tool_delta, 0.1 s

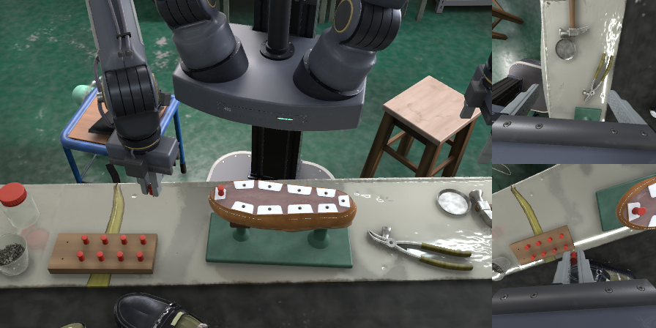R -171 682 562, 0 100 0, 97 0 -23, 10. L 434 630 651, 0 100 0, -4 0 -100, 110. Base. Camera 886, 0 74 67, 100 0 0

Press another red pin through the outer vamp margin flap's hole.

R513557494500500500490 L500500500 B500500500
